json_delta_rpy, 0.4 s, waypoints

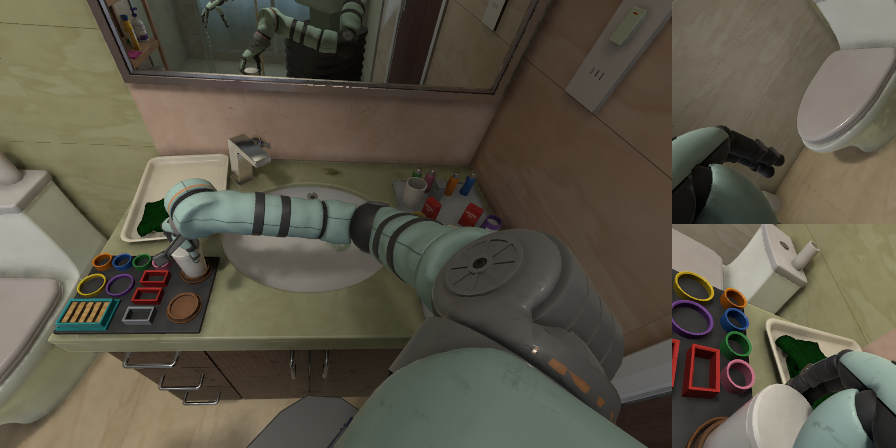R 542 -126 92, 0 3 -100, 100 9 0, 49, tips 12 9 104, 17 70 105, 3 70 105. L 399 328 138, 0 0 -100, -87 -50 0, 81, tips 13 10 103, 18 -89 104, 3 -90 105. Base. Head -46 45. Camera 97 -58 600, 42 -51 -75, -72 -69 7

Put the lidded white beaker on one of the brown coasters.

{"right": {"position": {"x": 0.2, "y": -0.3, "z": -0.7}, "rotation": {"roll": 0.0, "pitch": 0.1, "yaw": 0.0}, "grip": 0.67, "thumb": {"thumb_x": -0.3, "thumb_y": -3.5, "thumb_z": -0.1}, "index": {"index_x": 0.4, "index_y": 3.4, "index_z": -0.3}, "middle": {"middle_x": 0.0, "middle_y": 3.1, "middle_z": 0.2}}, "left": {"position": {"x": 0.4, "y": 0.0, "z": -0.2}}, "base": {"forward": 0.0, "left": 0.4, "turn_left": 0.0}}
